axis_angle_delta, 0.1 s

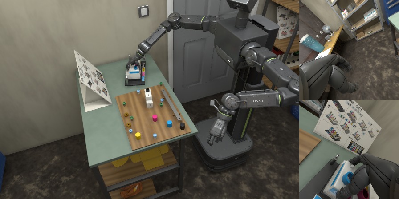R 634 -382 110, 3 4 -100, 94 -34 1, 79, tips 12 -4 104, 21 88 105, 5 85 106, -9 36 47, -18 35 43. L 469 484 234, 0 0 -100, -83 -56 0, 39, tips 13 -14 104, 20 -65 105, 5 -65 105, -8 -34 56, -18 -33 50. Base. Camera 894 1025 1127, -18 -70 -69, -95 31 -7

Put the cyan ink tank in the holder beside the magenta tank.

right position: 0.0 0.1 -1.0; gripper: 6.3; thumb: 0.4 4.2 -0.3; index: -0.2 -1.8 0.4; middle: 0.0 -2.1 0.0; ring: 0.0 0.0 0.0; little: 0.0 0.0 0.0
left position: 0.0 0.0 0.0; gripper: 3.9; thumb: 0.0 -0.1 0.0; index: 0.0 0.1 0.0; middle: 0.0 0.0 0.0; ring: 0.0 0.0 0.0; little: 0.0 0.0 0.0
base: 0.0 0.0 0.0
